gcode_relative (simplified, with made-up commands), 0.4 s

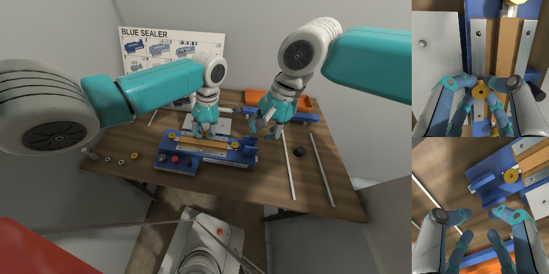R 431 -51 144, 1 -2 -100, 90 43 0, 34, tips 0 -24 123, 24 0 123, 0 23 123, -23 0 123. L 410 126 71, -16 -1 -99, -57 -82 11, 18, tips 0 15 123, 15 0 123, 0 -17 122, -17 0 123. Base. Head 20 55. Camera 143 25 456, 54 20 -82, 34 -94 0

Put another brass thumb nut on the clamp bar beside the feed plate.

T1 G91 G1 X0.0 Y0.0 Z0.0 A0.0 B0.0 C0.0 S33.8
T2 G91 G1 X0.3 Y0.1 Z3.0 A0.0 B0.0 C0.0 S21.5
T2 M100 (thumb) 0.0 11.1 4.6
T2 M100 (index) 14.9 1.0 6.0
T2 M100 (middle) 0.0 -15.1 6.4
T2 M100 (ring) -15.9 1.0 6.5
